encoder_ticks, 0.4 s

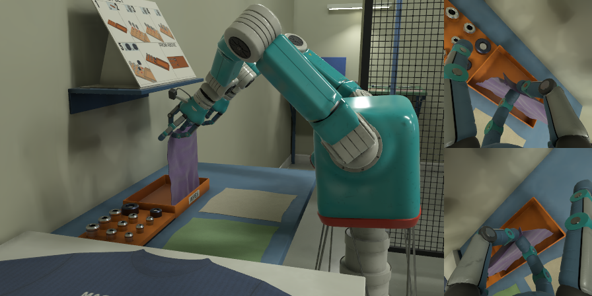R joints 129 45 -101 104 -102 66 91, 553 -68 245, 71 1 -71, -71 -1 -71, 0, tips 0 -7 120, 85 0 117, 0 5 119, -75 0 122. L joints 143 52 -121 112 -98 52 92, 548 140 243, 70 1 -71, 71 1 70, 0, tips 0 7 121, 75 0 122, 0 -6 120, -75 0 122. Torso joints 314. Base. Camera -11 1328 488, 32 -92 -22, -95 -32 -1
3520,2557,904,3230,886,2795,3085,0,0,-7,120,85,0,117,0,5,119,-75,0,122,3670,2634,672,3319,931,2636,3098,0,0,7,121,75,0,122,0,-6,120,-75,0,122,314,0,0,2048

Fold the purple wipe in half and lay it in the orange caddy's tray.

3517,2555,903,3232,880,2794,3090,0,0,0,116,85,0,118,0,-6,112,-75,0,121,3667,2633,671,3322,924,2635,3106,0,0,-3,115,75,0,122,0,7,112,-76,0,122,314,0,0,2048
